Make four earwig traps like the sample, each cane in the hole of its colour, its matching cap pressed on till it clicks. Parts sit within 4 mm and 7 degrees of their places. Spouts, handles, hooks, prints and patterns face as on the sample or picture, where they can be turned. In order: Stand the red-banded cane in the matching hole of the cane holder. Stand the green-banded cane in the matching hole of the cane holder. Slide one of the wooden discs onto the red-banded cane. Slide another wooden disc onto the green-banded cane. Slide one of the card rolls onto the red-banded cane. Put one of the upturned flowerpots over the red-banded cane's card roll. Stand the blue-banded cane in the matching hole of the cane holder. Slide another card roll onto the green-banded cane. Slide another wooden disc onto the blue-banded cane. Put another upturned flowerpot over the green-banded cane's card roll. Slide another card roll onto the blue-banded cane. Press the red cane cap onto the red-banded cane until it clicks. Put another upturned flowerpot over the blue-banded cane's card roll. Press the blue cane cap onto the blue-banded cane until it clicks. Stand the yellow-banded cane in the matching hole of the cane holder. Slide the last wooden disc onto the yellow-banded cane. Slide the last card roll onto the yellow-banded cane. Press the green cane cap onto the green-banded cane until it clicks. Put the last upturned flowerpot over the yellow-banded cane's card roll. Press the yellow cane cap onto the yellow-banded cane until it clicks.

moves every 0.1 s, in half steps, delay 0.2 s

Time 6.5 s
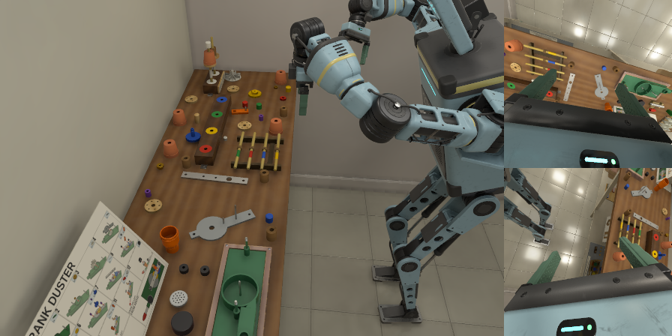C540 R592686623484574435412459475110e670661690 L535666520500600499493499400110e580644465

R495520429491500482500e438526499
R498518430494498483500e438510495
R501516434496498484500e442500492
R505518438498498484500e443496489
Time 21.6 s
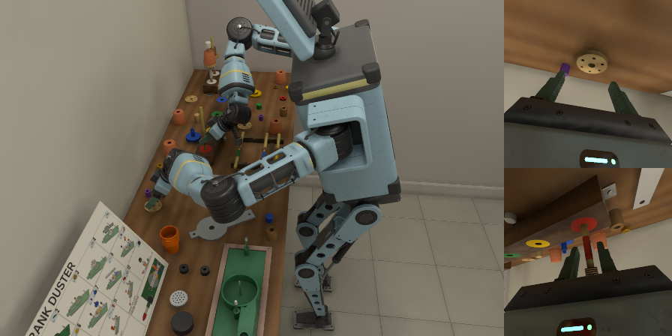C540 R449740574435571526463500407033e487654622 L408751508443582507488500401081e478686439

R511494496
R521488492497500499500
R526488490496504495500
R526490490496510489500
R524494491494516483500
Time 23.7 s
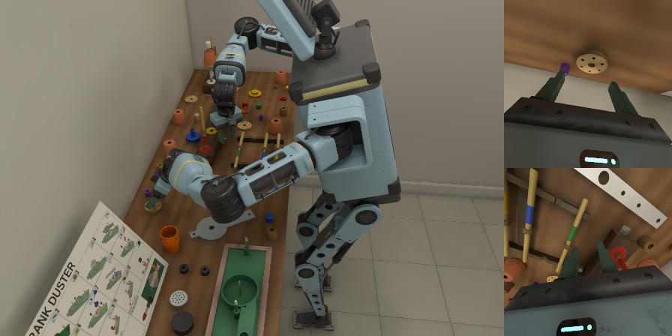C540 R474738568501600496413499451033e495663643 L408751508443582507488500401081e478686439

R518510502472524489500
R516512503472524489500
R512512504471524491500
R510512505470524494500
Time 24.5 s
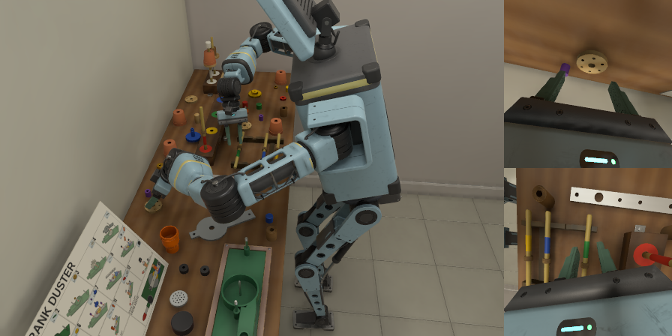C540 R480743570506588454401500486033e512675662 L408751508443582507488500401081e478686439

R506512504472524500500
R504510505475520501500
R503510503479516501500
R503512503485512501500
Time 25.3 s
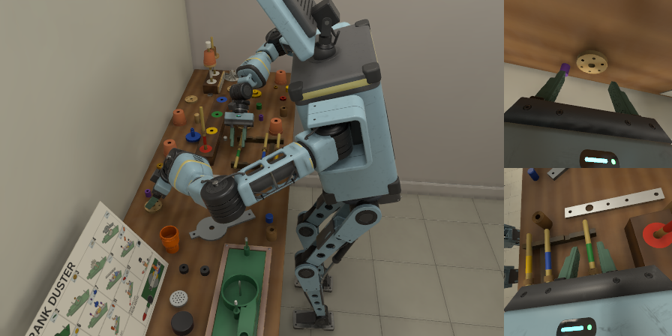C540 R482748571491570429401500513033e527684671 L408751508443582507488500401081e478686439

hold
R500510500
R500522500
R503536501
R501542502
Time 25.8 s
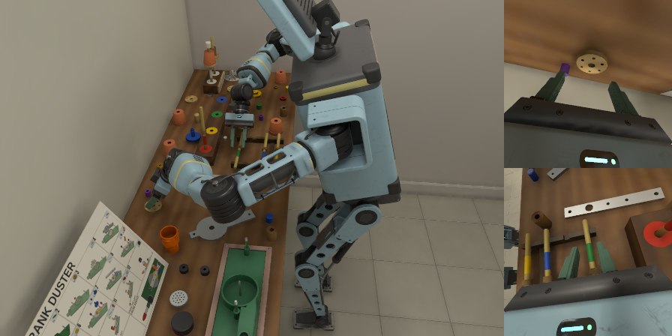C540 R482749571491570429401500512033e526685671 L408751508443582507488500401081e478686439

R500538500
R499526498
R500512500
Re496494500
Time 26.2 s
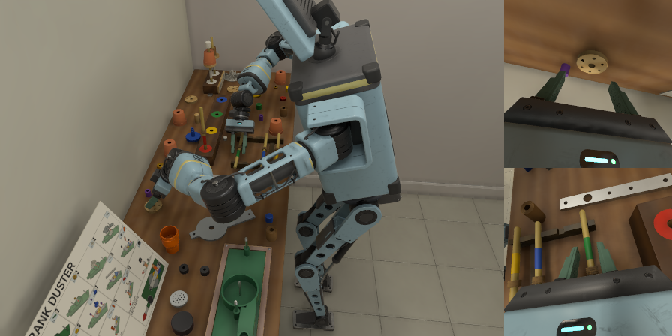C540 R482757572491570429401500512033e526689669 L408751508443582507488500401081e478686439

hold
R500500500500500500467
R500500500
hold
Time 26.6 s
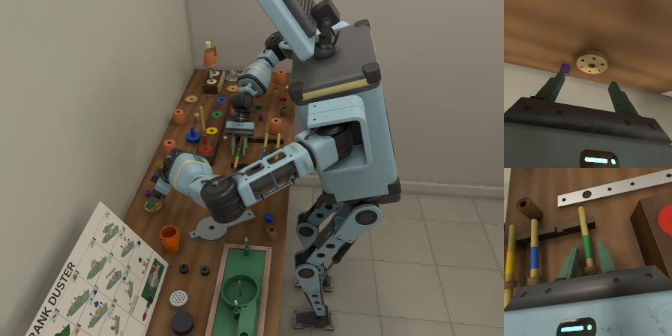C540 R482758572491570429401500512033e525688669 L408751508443582507488500401081e478686439

hold
hold
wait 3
R500488500
R500476500502500499500
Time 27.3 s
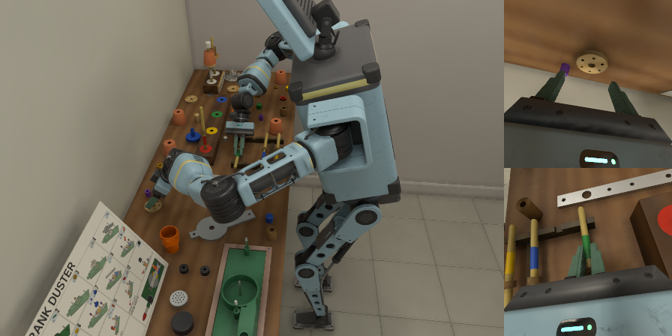C540 R482758572491570429401500513011e525688669 L408751508443582507488500401081e478686439

R500464500504498500500
R501460502508494499500
R500460506513488500500
R498466511519484499500
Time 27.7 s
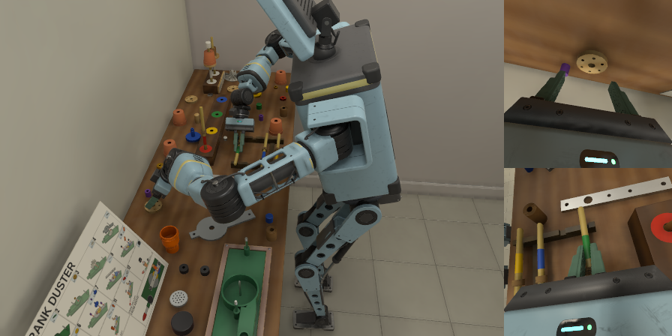C540 R482751572493572431401500511011e525684670 L408751508443582507488500401081e478686439

R494468519523480500500
R492468524527478498500
R488470530530476500500
R486472533529476502500
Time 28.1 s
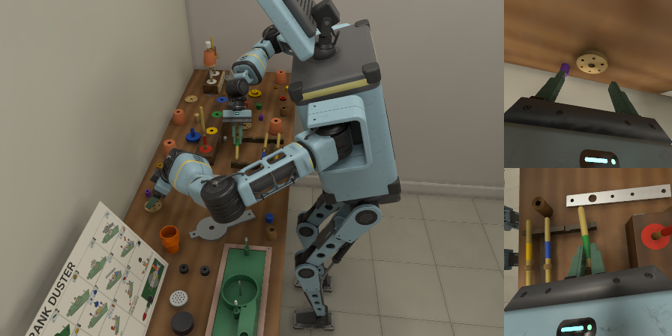C540 R481743576503584446400500495011e521678669 L408751508443582507488500401081e478686439

R486476537529476504500
R486476537529476504500
R485478540528476507500e481462488
R483478540528476507500
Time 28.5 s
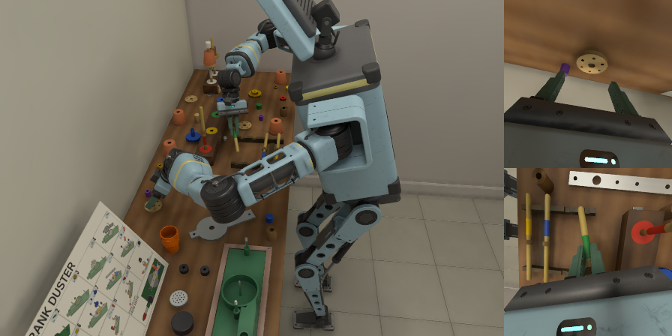C540 R478738584508594466403500477011e515671666 L408751508443582507488500401081e478686439

R483478540527476509500
R483480540528476511500
R482482543528476511500
R480480544526476512500
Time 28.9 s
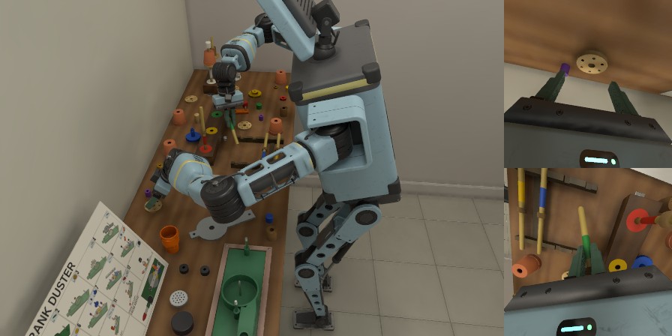C540 R475734592506599484408499462011e513664664 L408751508443582507488500401081e478686439

R480482544525476514500
R482482543525476514500
R482482543525478516500
R480484544523478517500
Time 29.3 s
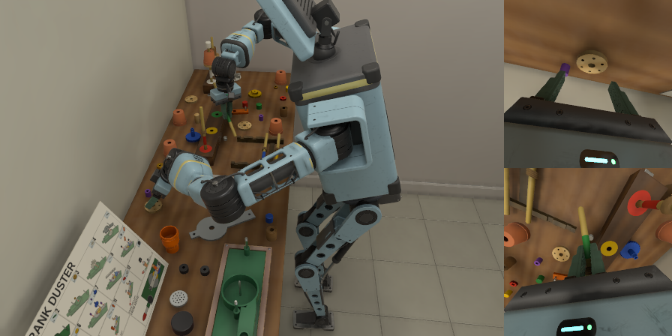C540 R470730602496600505417499444011e512660663 L408751508443582507488500401081e478686439

R480484544523476517500e511480507
R480486544522476520500e514482508
R480486544520476520500
R482488543520476520500
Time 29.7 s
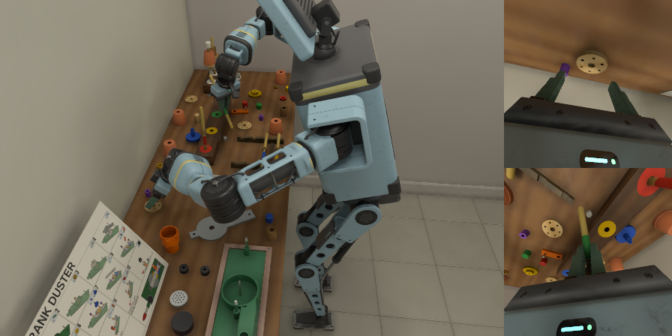C540 R466727611482597518427499432011e515656665 L408751508443582507488500401081e478686439

R481486546519476523500
R480490544517476523500
R482492543517476523500
R482492543517476523500
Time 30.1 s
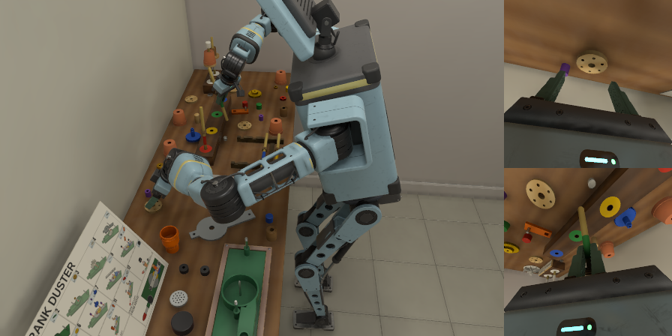C540 R462725620463589526441499419011e521656669 L408751508443582507488500401081e478686439

R482496543515478524500
R483498540513478523500
R485502535509480520500
R486502533506484517500e540508517
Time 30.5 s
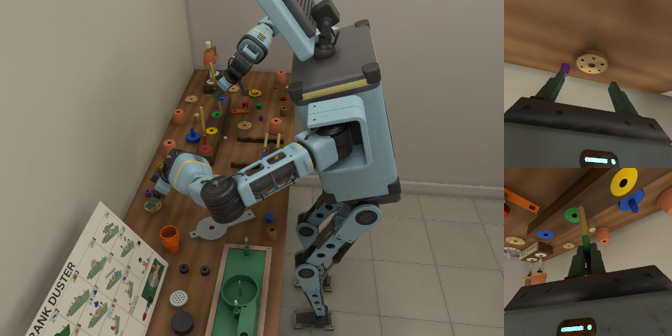C540 R458723630441576527457500410011e531659675 L408751508443582507488500401081e478686439

R489506528504490511500
R491504522503496508500
R494504513
R498502505
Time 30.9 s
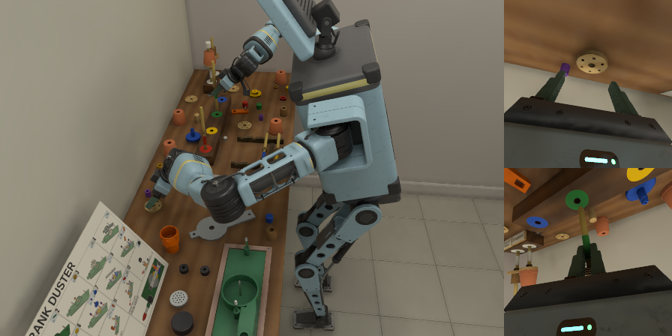C540 R456724635434571526463499407011e537661678 L408751508443582507488500401081e478686439

hold
hold
R500512500
R500522500499500498500
R500528500
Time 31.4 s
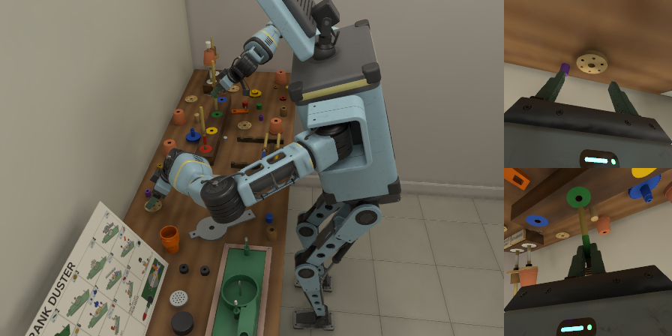C540 R455725636434571526463499407011e538661678 L408751508443582507488500401081e478686439

R500526500
R502524499 L497508499
R502522499 L495518498499500498500
R500532500 L497532497
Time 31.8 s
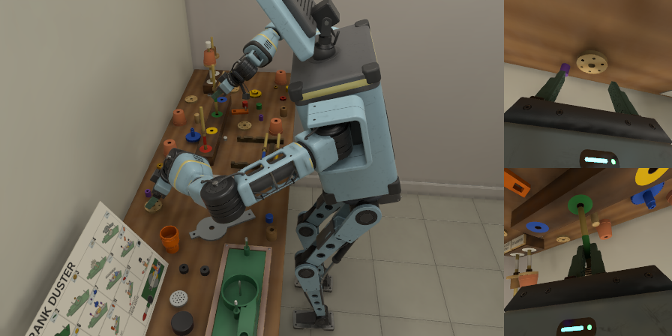C540 R455730636435571526463499407011e536664678 L408751508443582507488500401081e478686439

R500540500 L497540499
R500536500 L500536500
R500526500 L500522500
R500514500e492500496 L500510500
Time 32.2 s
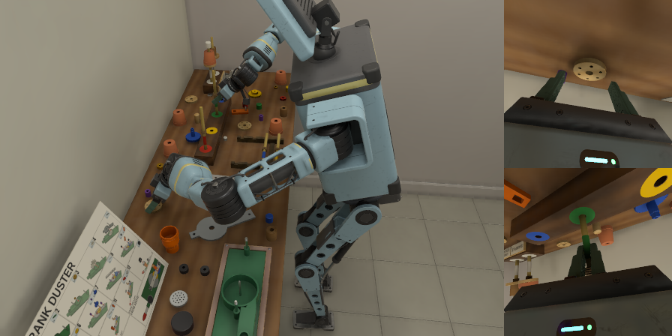C540 R456738636435571526463499407011e534667677 L407759507444582507488500401081e479690441

hold
hold
R500502500500500500522 L500500500498500501474
hold
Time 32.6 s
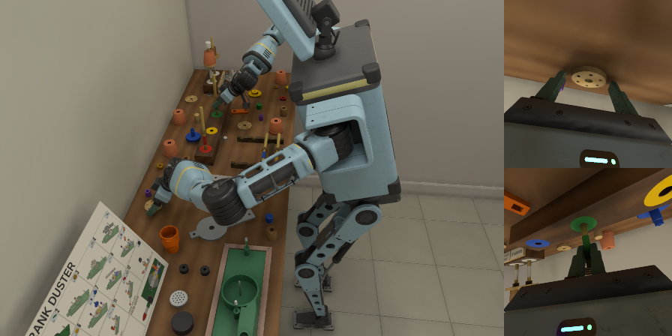C540 R456740636435571526463499407011e533667677 L407760507444582507488500401081e479691441

L500500500500500500500
hold
hold
L500500500500500500493
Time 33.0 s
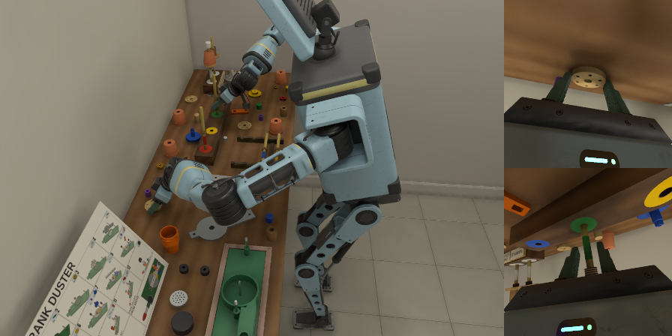C540 R456740636435571526463499407033e533667677 L407760507443582507488500401060e479691441

L500500500500500500504
hold
hold
hold
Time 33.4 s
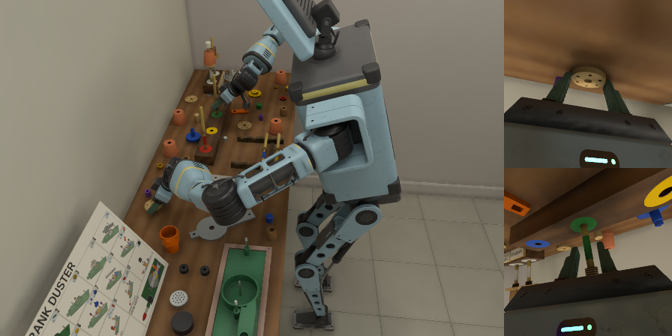C540 R456740636435571525463499407033e533667677 L407760507443582507488500401060e479691441

hold
hold
hold
hold
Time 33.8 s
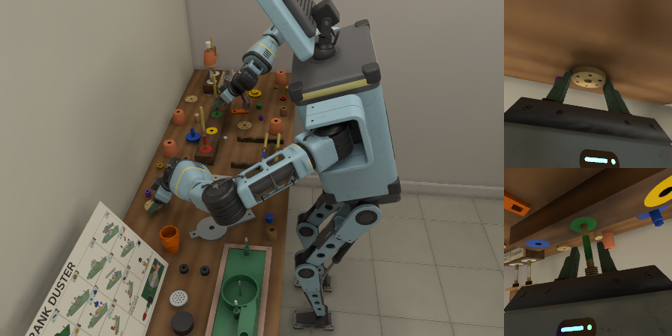C540 R456740636435571526463499407033e533667677 L407760507443582507488500401060e479691441

hold
R511494496 L500488500
R523488492 L503472501
R536482489 L507450508500504500500e497470491
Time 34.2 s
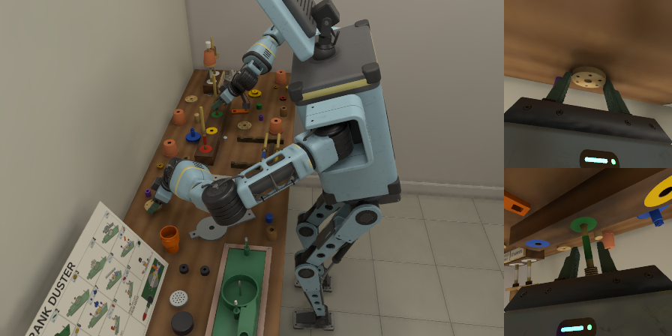C540 R456740636435571526463499407033e534667677 L407760507443582507488500401060e479690441

R547478493 L514434520500508500500e495462491
R550480514 L527422539500512500500e492462496
R547486540499500498540e584510525 L540422556500516500500e490466502
R535490566499504498540 L546420568500518500500e487466511
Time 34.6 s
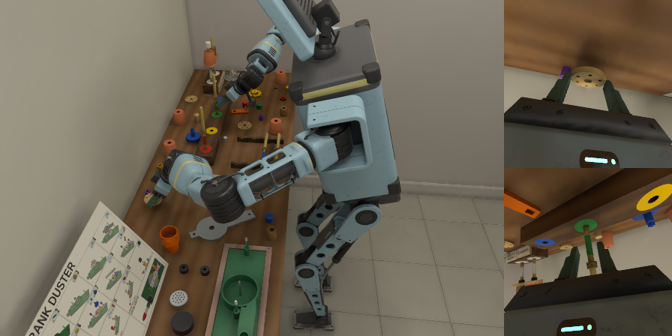C540 R464736634435571525463499407033e541666680 L410749510444582509484500401060e478684439

R521494586499508498540 L549422574500518500500e484466519
R498500599499514496527 L547424574500520500500e484466525
R479508604498520494500 L547428574499520498500e482466532
R456512599497524492500 L545422575500518500500e483462536
